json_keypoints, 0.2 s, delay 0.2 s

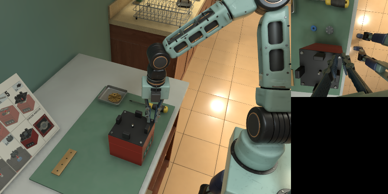R 405 -52 164, 0 0 -100, -92 -38 0, 16. Base. Camera 223 575 855, 24 -70 -67, -93 -36 5
{"arm": {"points": [405.0, -51.9, 284.3, 421.4, -45.3, 164.3, 388.5, -58.9, 164.4]}, "base": [0.0, 0.0, 0.000]}

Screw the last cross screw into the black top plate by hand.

{"arm": {"points": [404.9, -51.7, 283.7, 409.0, -34.5, 163.6, 401.1, -69.3, 163.7]}}
